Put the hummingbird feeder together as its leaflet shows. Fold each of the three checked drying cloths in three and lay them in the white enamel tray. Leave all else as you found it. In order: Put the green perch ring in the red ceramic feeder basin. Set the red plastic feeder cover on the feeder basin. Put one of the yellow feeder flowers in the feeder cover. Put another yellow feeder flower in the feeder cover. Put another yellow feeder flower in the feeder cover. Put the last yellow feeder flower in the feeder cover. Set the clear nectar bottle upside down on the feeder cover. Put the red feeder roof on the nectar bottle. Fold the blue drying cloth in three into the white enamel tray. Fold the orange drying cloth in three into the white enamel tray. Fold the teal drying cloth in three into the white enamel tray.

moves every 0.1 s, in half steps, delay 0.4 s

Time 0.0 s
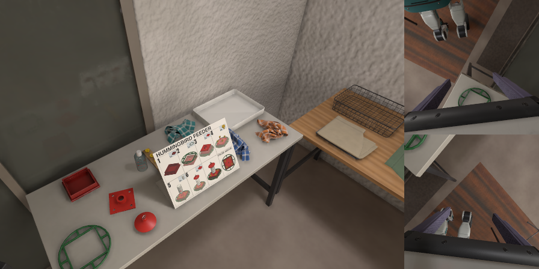C543 R439742274500600500597500477128e492686222 L360729309500600500403500523128e301674263

hold
E491499
E468495
E435491
E402486
E377483
E363481
E362481
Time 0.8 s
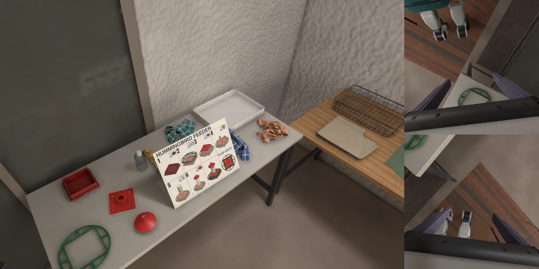C543 R439742274500600500597500477128e492686222 L360729309500600500403500523128e301674263

E376482
E403486
E439491
hold
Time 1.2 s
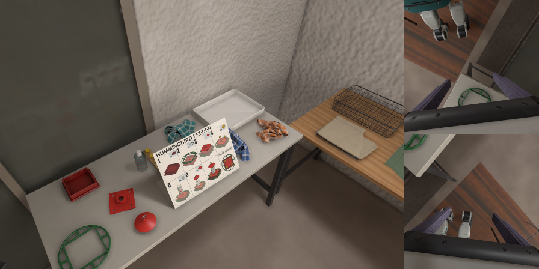C543 R439742274500600500597500477128e492686222 L360729309500600500403500523128e301674263

hold
hold
hold
hold
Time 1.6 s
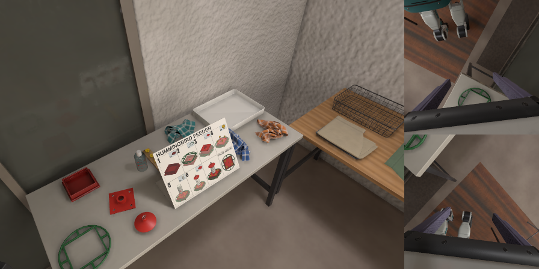C543 R439742274500600500597500477128e492686222 L360729309500600500403500523128e301674263

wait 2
R500494500 L500494500
R500484500e500484500 L500484500e500484500
R500470500e500468500 L500470500e500468500
R500460500e500460500 L500460500e500460500
R500452500e498458499 L500452500e503458499
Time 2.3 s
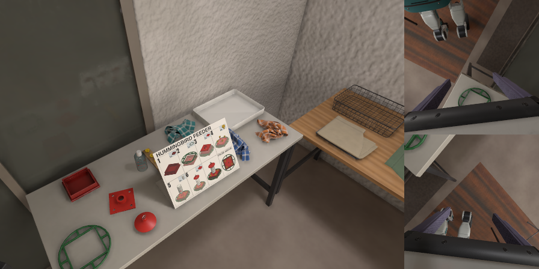C543 R439742274500600500597500477128e492686222 L360728309500600500403500523128e301674263

R500452500e498458499 L500452500e503458499
R500456500e500460500 L500456500e500460500
R500460500e500460500 L500460500e500460500
R500460500e500460500 L500460500e500460500
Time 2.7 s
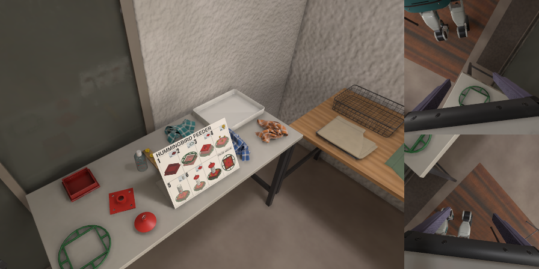C543 R439735274500600500597500477128e492681222 L360721309500600500403500523128e301669263

R500462500e500460500 L500462500e500460500
R500462500e500460500 L500462500e499460502
R500460500e500460500 L500460500e500460500
R500460500e500460500 L500460500e500460500
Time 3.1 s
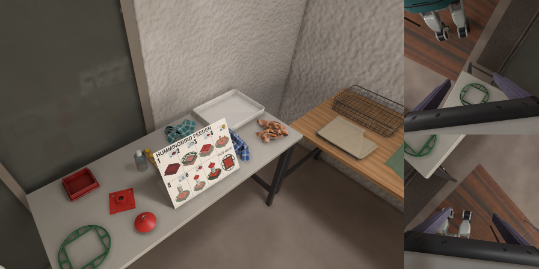C543 R439725274500600500597500477128e491672222 L360711309500600500403500523128e302660263

R500460500e500460500 L500460500e500460500
R500462500e500460500 L500462500e500460500
R500462500e500462500 L500462500e500460500
R500464500e500462500 L500464500e497462501
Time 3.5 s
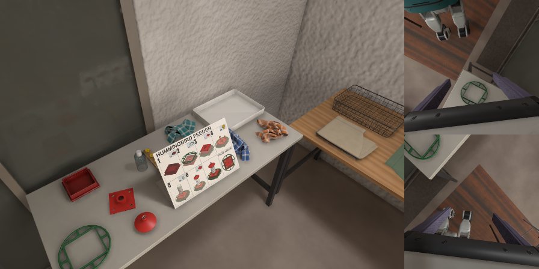C543 R439716274500600500597500477128e492663222 L360702309500600500403500523128e302651263

R500472500e502464501 L500472500e495464502
R500484500e502476501 L500484500e496476500
R500496500
L500500500
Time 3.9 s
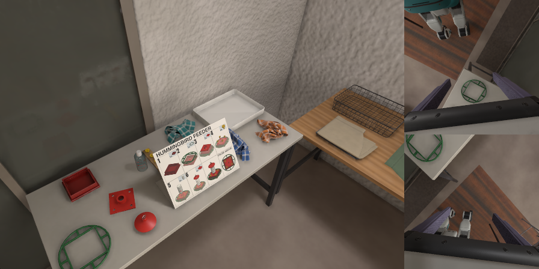C543 R439708274500600500597500477128e492654222 L360694309500600500403500523128e302642263

hold
hold
B500500499
B502500492
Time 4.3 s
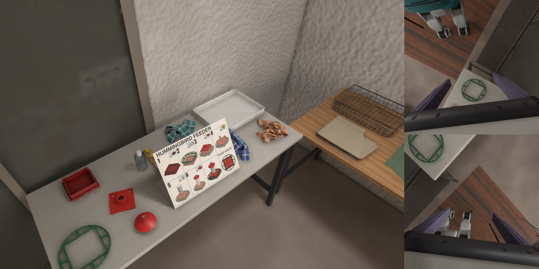C543 R439705274500600500597500477128e492649222 L360691309500600500403500523128e301637264

B507500480
B512500465
B516499452
R504500501 L504500501 B519499441
R502500499 L504500499 B522499434
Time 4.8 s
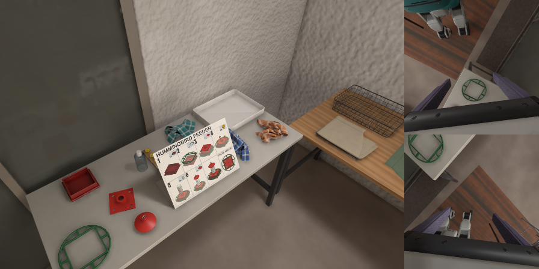C543 R439705274500600500597500476128e492649221 L361691309500600500403500524128e302637264

R502500499 B523499429
B524498427
B523498429
B521498434
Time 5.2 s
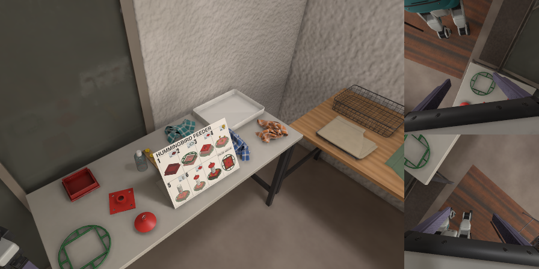C543 R454705271500600500593500463128e498649212 L380691317500600500407500537128e316637280

B519499442
B516499452
B511500465
R498500500 B506500479
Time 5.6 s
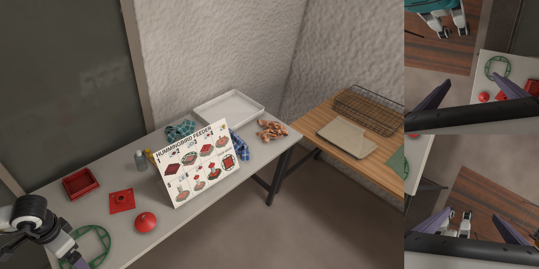C543 R475705262500600500583500444128e506649194 L413691323500600500418500557128e342637301

R496498500 L496498500 B503500492
R496498503 B506500499
L498500502 B513500501
B522500500
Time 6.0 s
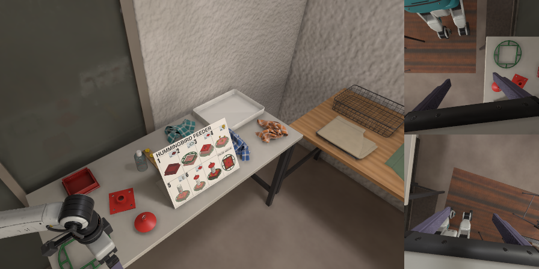C543 R488705253500600500573500432128e508649181 L436691322500600500427500568128e363637311

B531500500
B539500499
B546500499
B552500499
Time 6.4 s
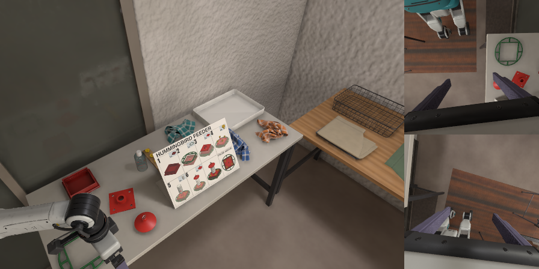C543 R490705254500600500572500431128e510649183 L439691324500600500428500569128e366637314

B557500500
B562500500
B565500499
B568500499
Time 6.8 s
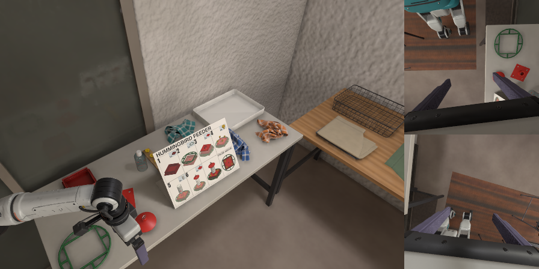C543 R501705266500600500572500431128e521649194 L451691335500600500428500569128e377637326

L500500500 B570500499
B570500500
B569500500
B568500499
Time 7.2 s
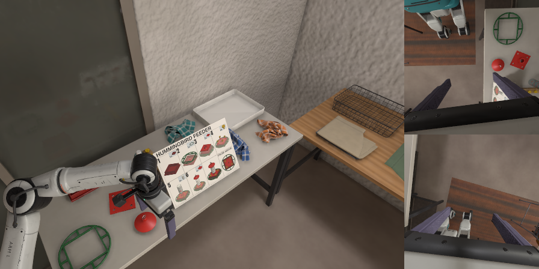C543 R520705285500600500572500431128e539649213 L469691355500600500428500569128e396637345

B565500499
B561500499
B557500500
B551500500
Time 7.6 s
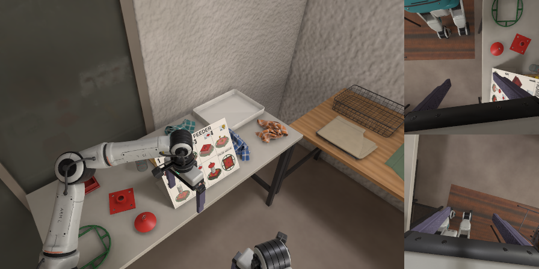C543 R541705307500600500572500431128e561649235 L491691377500600500428500570128e417637367

B545500500
B538500499
B530500499
B522500500
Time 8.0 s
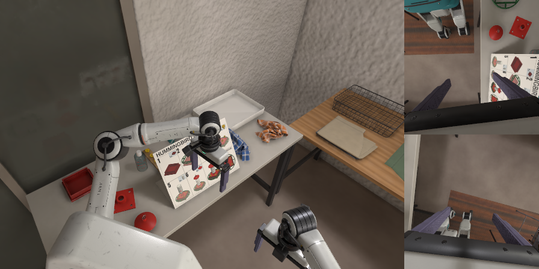C543 R560705326500600500572500430128e579649254 L510691396500600500428500570128e437637387

B514500500
B506500501
B503500506
B505500517
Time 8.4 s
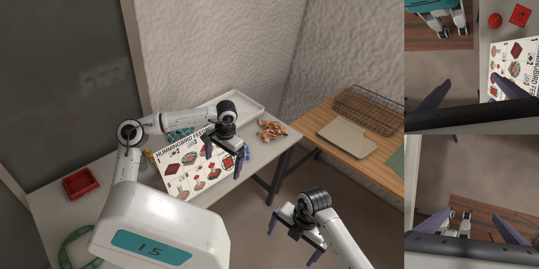C543 R573705338500600500572500430128e591649266 L522691409500600500428500570128e449637399

B510500529
R500502504 L500502504 B515500541
B518501551
R498500502 L498500502 B521501560
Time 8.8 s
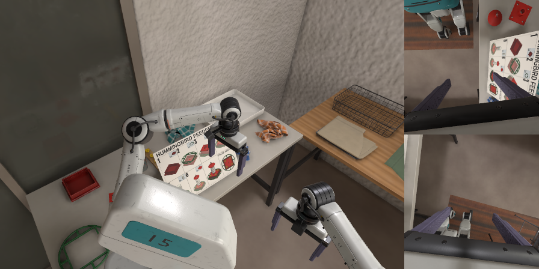C543 R575705342500600500572500431128e594649270 L524691411500600500428500569128e451637402

B523502567
B525502573
L498502500 B526502576
B527501577
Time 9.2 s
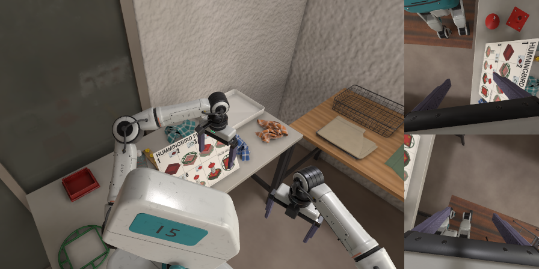C543 R572705357500600500580500440128e600649288 L514691421500600500420500560128e442637402

B526501576
B525502573
B524502568
B521501561
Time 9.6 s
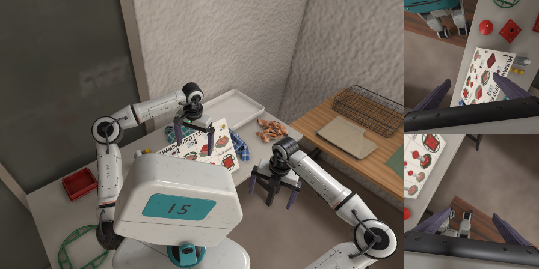C543 R562705385500600500591500458128e604649324 L491691434500600500409500542128e425637401

B518501552
L503498499 B515501543
B511500532
B506500520
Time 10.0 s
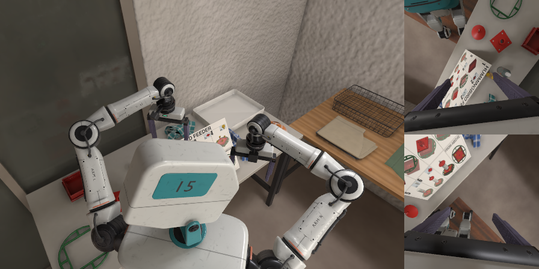C543 R547705411500600500598500480128e601649361 L466691443500600500402500521128e409637396

R504500498
L504498498
hold
hold
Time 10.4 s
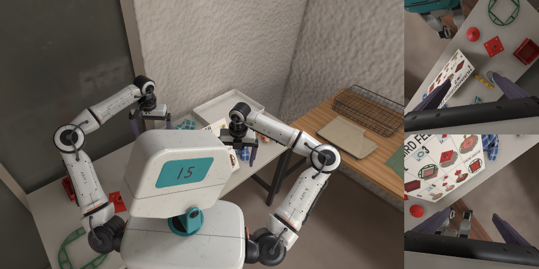C543 R534705425500600500600500493128e595649382 L451691446500600500400500507128e401637391

hold
hold
hold
E501500
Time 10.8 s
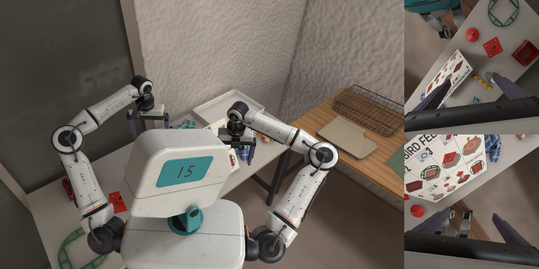C543 R534705425500600500600500494128e595649384 L450691446500600500400500506128e400637391

E512503
E534507
E563513
E593519
E619524
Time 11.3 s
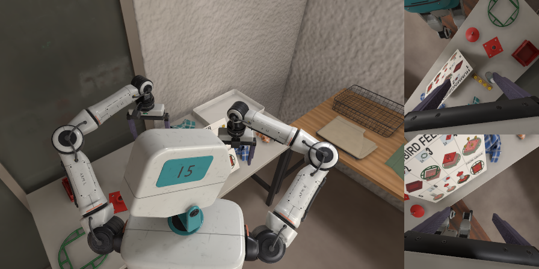C543 R533705426500600500600500494128e595649384 L450691446500600500400500506128e400637391

E641528
E656531
E664532
E664533
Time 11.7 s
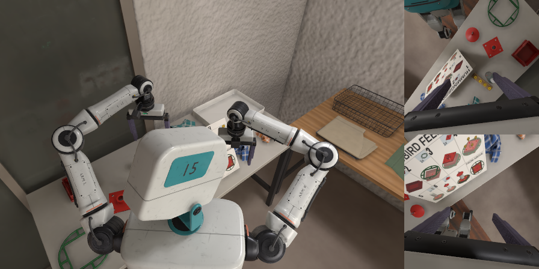C543 R533705426500600500600500494128e595649384 L450691446500600500400500506128e400637391

E657531
E643529
E622524
E596519
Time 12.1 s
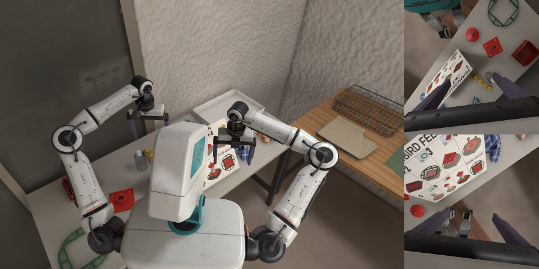C543 R533705426500600500600500494128e595649384 L450691446500600500400500506128e400637391

E566513
hold
hold
hold
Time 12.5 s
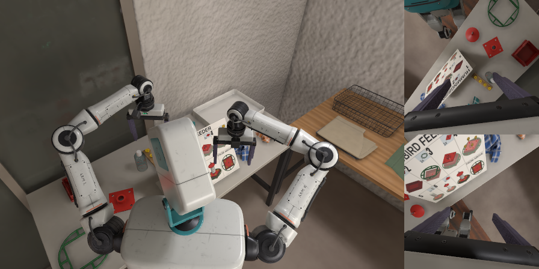C543 R533705426500600500600500494128e595649384 L450691446500600500400500506128e400637391

hold
hold
hold
hold
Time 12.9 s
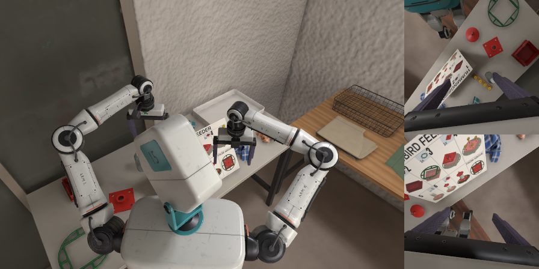C543 R533705426500600500600500494128e595649384 L450691446500600500400500506128e400637391

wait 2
B502500500
B504500500
B506500500
B507500500
B508500500
B508500500
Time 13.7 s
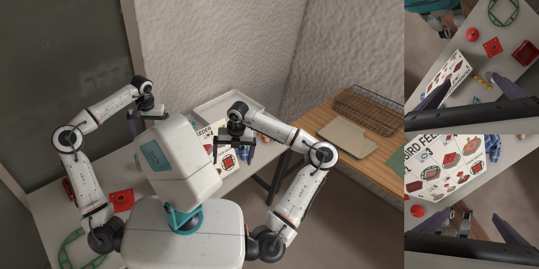C543 R533705426500600500600500494128e595649384 L450691446500600500400500506128e400637391

B509500500
B510500499
B510500499
B510500500
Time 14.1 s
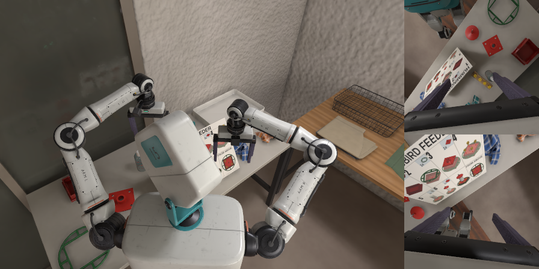C543 R534705429500600500600500494128e595649387 L450691449500600500400500506128e400637394

B510500500
B510500500
B510500500
B509500500
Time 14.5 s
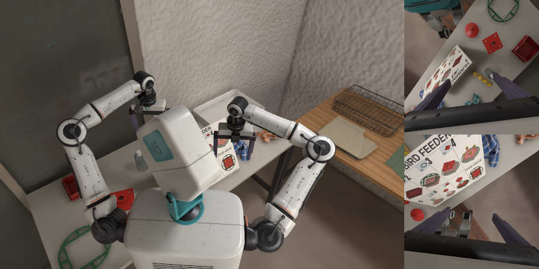C543 R534705433500600500600500494128e595649391 L450691454500600500400500506128e401637398

B508500500
B507500500
B507500500
B506500500
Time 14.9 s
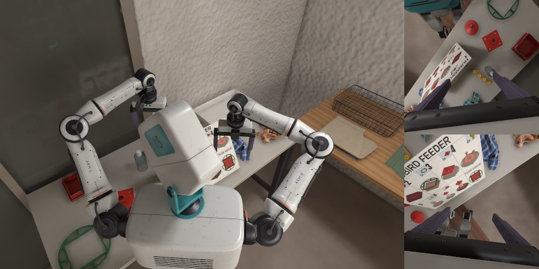C543 R534705438500600500600500494128e596649395 L451691458500600500400500506128e401637403

hold
B502500500
hold
hold
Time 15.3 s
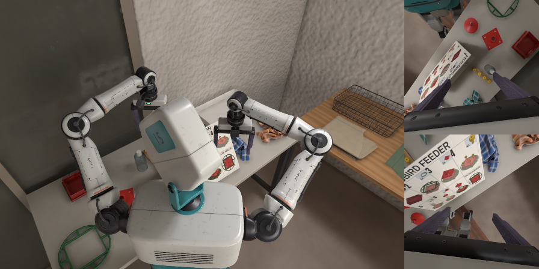C543 R535705441500600500600500494128e596649399 L451691461500600500400500506128e401637406

hold
hold
hold
hold
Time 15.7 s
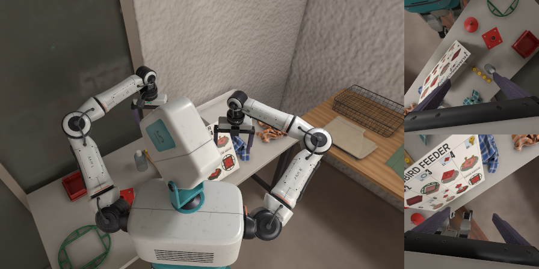C543 R535705442500600500600500494128e596649400 L451691462500600500400500506128e401637407

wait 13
L486504495500494500460
L470508489500488500460
L455514484500484500460
L447516478500480500460
L442516477500478500460
L442516477500478500460e455510467
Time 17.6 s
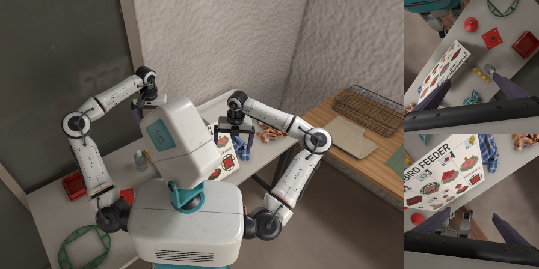C543 R535705442500600500600500494128e596649400 L450691462500600500400500504128e400637407

L442518477499478501460e458510466
L442518477499478501460e456514468
L440518477500476500500e456518468
L440518477499476499460e455530472
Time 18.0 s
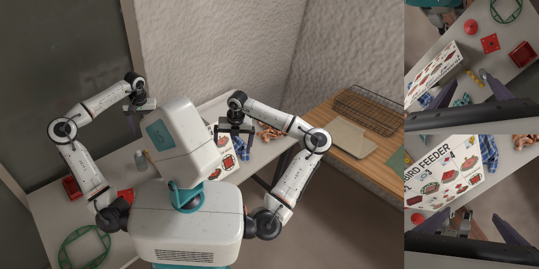C543 R535705442500600500600500494128e596649400 L439695458500600501401500490088e390640401

L442516477497478500460e455540478
L444516478499478501476
L451514482499482501500
L464510486500488500500
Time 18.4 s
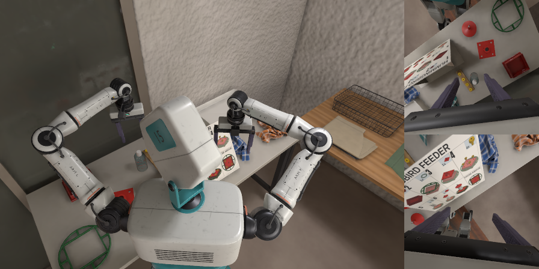C543 R535705442500600500600500494128e596649400 L426698453500600501404500473065e380643394

L483506492500494500500
L494502497
hold
hold
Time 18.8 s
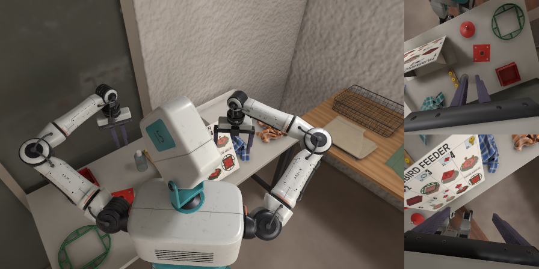C543 R535705442500600500600500494128e596649400 L414702448500600500409500458023e371650388

hold
L500504500500498500500
L500512500499496499500
L499524499497492494500
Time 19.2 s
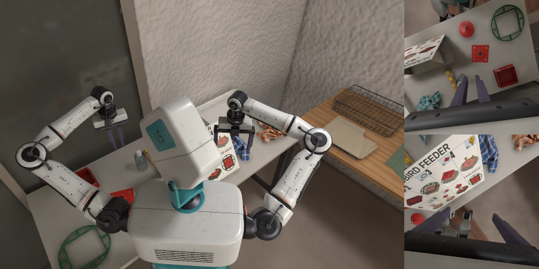C543 R535705442500600500600500494128e596649400 L411703447501600500411500455023e369652387

L497536497498488490500e480536498
L494548495497482486500e473552497
L493558490495478485500e471558493
L491568486492472485500e468564482
